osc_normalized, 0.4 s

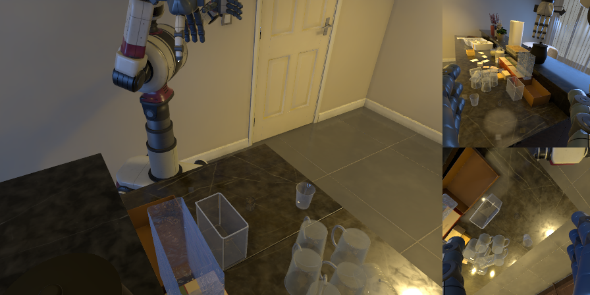R 386 -446 606, 4 1 -100, -6 100 1, 126, tips 0 -75 145, 23 74 147, 0 74 147, -23 74 147. L 349 85 585, 30 -95 -7, -95 -30 4, 126, tips 0 76 145, 23 -74 147, 0 -74 147, -23 -74 147. Camera 696 -1258 873, -21 79 -58, 97 25 0

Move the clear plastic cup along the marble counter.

[0.866, 0.238, -0.663, 0.237, -0.186, 0.015, -1.00, 0.000, 0.000, 0.000, 0.000, 0.000, 0.000, 0.000, 0.000, 0.000, 0.000, 0.000, 0.000, 0.000, 0.000, 0.000, 0.000, 0.000, 0.000, -1.00, 0.000, 0.000, 0.000, 0.000, 0.000, 0.000, 0.000, 0.000, 0.000, 0.000, 0.000, 0.000]
